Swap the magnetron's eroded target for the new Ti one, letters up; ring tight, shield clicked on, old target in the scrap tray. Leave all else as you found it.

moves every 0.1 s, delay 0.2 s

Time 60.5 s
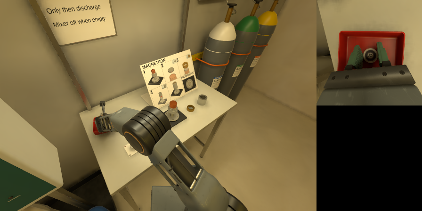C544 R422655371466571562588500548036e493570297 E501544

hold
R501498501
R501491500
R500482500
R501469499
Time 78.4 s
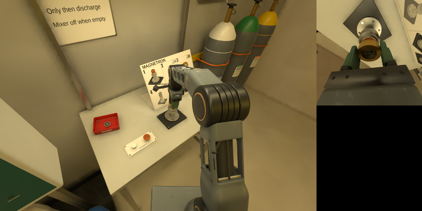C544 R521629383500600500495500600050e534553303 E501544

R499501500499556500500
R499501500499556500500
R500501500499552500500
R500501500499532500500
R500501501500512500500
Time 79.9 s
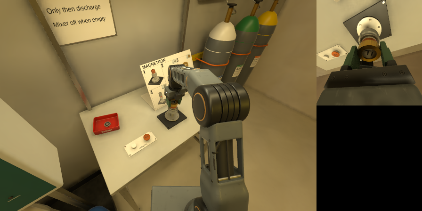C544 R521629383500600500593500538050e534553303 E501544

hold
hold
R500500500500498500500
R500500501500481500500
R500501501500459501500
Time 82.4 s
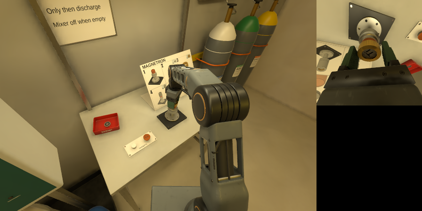C544 R521629383500600500463500407058e534554303 E501544

R500500500501445500500
R500500500500445501500
R500500500500443501500
R500500500500445500500
R500500500500445500500
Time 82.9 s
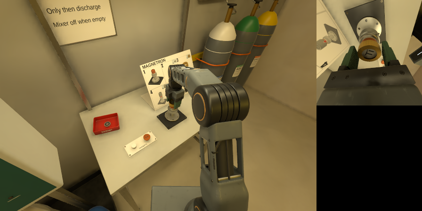C544 R521629383500600499561500421058e534554303 E501544

R500499500500446500500
R501500500500462501500
R500500500500484500500
R500500500500497500500
R500500500500500500484
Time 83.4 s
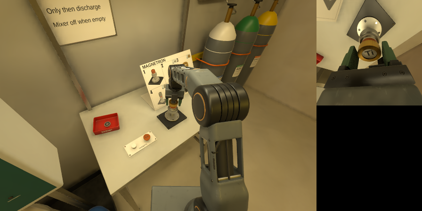C544 R521629383500600499600500494058e534554303 E501544

hold
hold
hold
hold
hold
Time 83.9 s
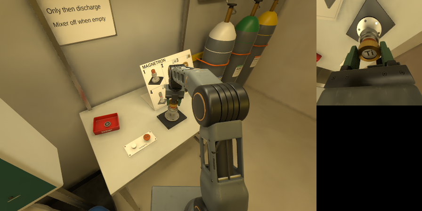C544 R521629383500600499600500495050e534554303 E501544

R500500500500502500500
R500500500500519500500
R500500500500541500500
R500500500500553500500
R500500500500555500500
R500500500500556499500
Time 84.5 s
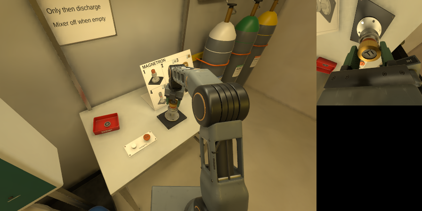C544 R521629383500600500590500456050e534554303 E501544

R500500500500556499500
R500500500500556499500
R500500500500556500500
R500500500500556500500
R500500500499556500500
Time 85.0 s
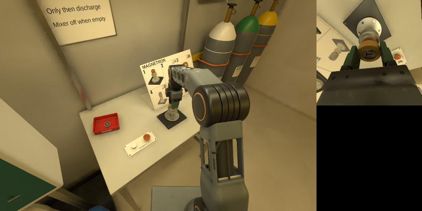C544 R521629383500600500507500400050e534553303 E501544

R500500500499556500500
R500500500499556500500
R500500500499556500500
R500500500499556500500
R500500500500556500500
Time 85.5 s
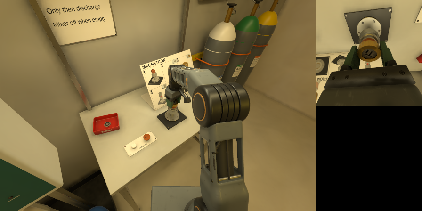C544 R521629383500600500418500443050e534553303 E501544

R500500500500555500500
R500500500500556500500
R500500500500555500500
R500500500500556500500
R500500500500557500500
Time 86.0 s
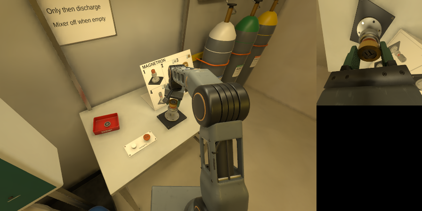C544 R521629383500600500409500542050e534553303 E501544

R500500500499555500500
R500500500499556500500
R500500500499556500500
R500500500499556500500
R500500500499556500500
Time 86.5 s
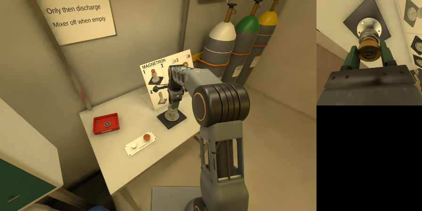C544 R521629383500600500490500600050e534553303 E501544

R500500500499557500500
R500500500499556500500
R500500500499555500500
R500500500499537500500
R500500500499516500500
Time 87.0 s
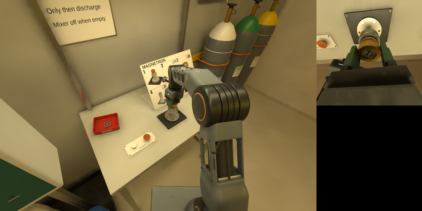C544 R521629383500600500581500559050e534553303 E501544

hold
hold
R500500500500500500510
R500500500500500500508
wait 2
R500500500500498500500
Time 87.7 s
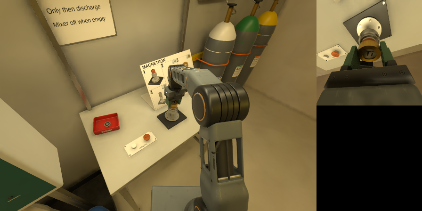C544 R521629383500600500592500538050e534554303 E501544

R500500500500481500500
R500500500500459501500
R500500500500447501500
R501500500500445500500
R500500500500445500500
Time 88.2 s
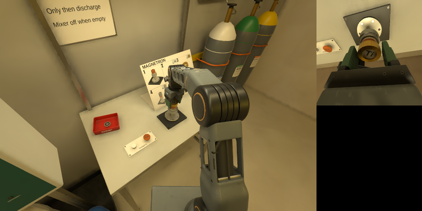C544 R521630383500600500577500564058e534554303 E501544

R500500500500445500500
R500500500500444500500
R500499500500445500500
R500499500500444501500
R500500500500445501500
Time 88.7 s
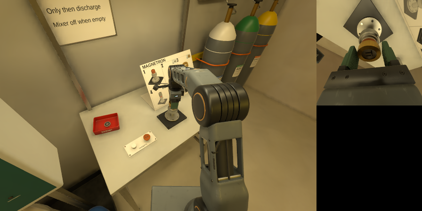C544 R521630383500600500485500599058e534554303 E501544

R500500500500444500500
R500500500500444500500
R500500500500444500500
R501500500500444500500
R500500500500444500500
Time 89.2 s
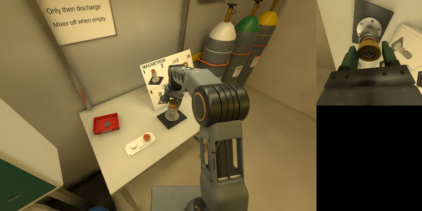C544 R521629383500600500407500537058e534554303 E501544

R500500500500445500500
R500500500500444501500
R500500500500444501500
R500500500500445500500
R500500500500445500500
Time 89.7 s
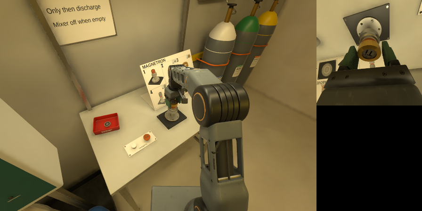C544 R521629383500600500421500438058e534554303 E501544

R500500500500444500500
R500500500501444500500
R500500500501444500500
R500500500500445500500
R500500500500445500500
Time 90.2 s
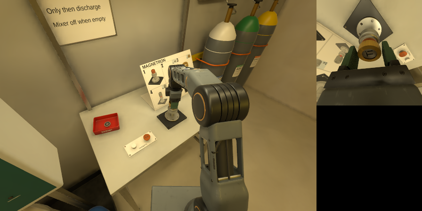C544 R521630383500600500514500401058e534554303 E501544

R500500500500444500500
R500500500500444500500
R500500500500446500500
R500500500500462501500
R500499500500485500500
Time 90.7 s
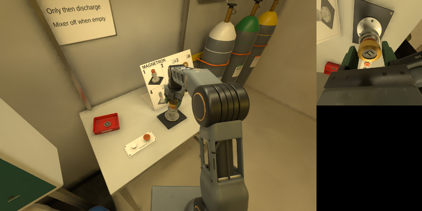C544 R521629383500600500592500461058e534554303 E501544

R501500500500497500500
R500500500500500500483
hold
hold
hold
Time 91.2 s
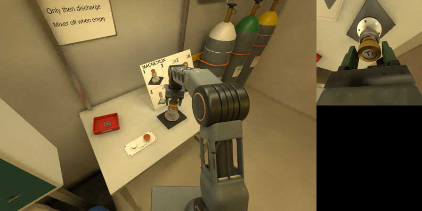C544 R521629383500600500600500494058e534554303 E501544

hold
hold
R500500500500502500500
R500500500500519500500
R500500500500540500500
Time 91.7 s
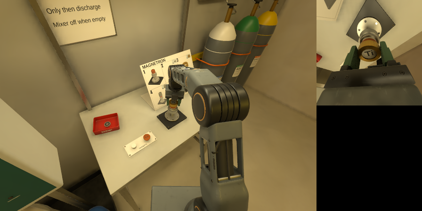C544 R521629383500600500600500494050e534554303 E501544

R500500500500553500500
R500500500500556500500
R500500500500556500500
R500500500500556500500
R500500500500556500500
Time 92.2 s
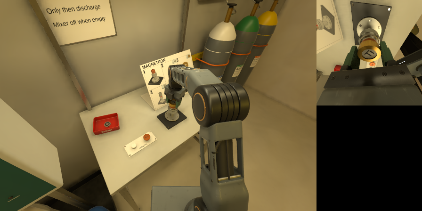C544 R521629383500600500572500430050e534554303 E501544

R500500500500556500500
R500500500500556500500
R500500500499556500500
R500500500499556500500
R500500500499556500500
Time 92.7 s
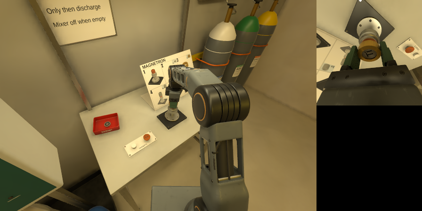C544 R521629383500600500476500403050e534553303 E501544

R500500500499555500500
R500500500499556500500
R500500500500557500500
R500500500500556500500
R500500500500555500500
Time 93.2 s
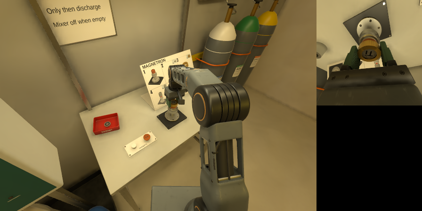C544 R521630383500600500404500471050e534553303 E501544

R500500500500556500500
R500500500500556500500
R500500500500556500500
R500500500500555500500
R500500500499556500500
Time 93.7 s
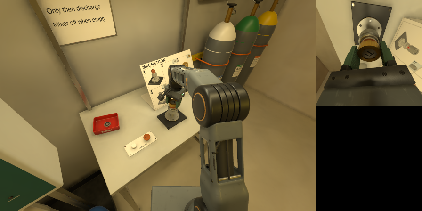C544 R521630383500600500427500568050e534553303 E501544

R500500500499557500500
R500500500499557500500
R500500500499555500500
R500500500499555500500
R500500500499555500500
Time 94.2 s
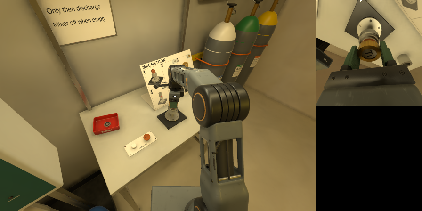C544 R521630383500600500522500597050e534553303 E501544

R500500500499555500500
R500500500499538500500
R500500500500515500500
hold
hold
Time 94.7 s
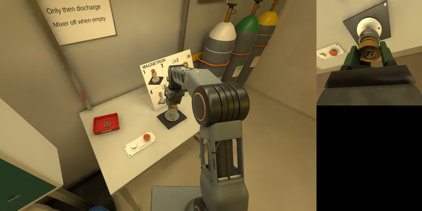C544 R521630383500600500592500540050e534554303 E501544

R500500500500500500510
R500500500500500500508
hold
hold
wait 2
R500500500500498500500
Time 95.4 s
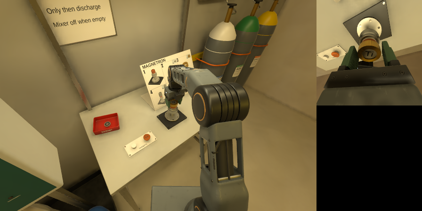C544 R521630383500600500592500538060e534554303 E501544

R500500500500482500500
R500500500500460500500
R500500500500447500500
R500500500500445501500
R500500500500445501500
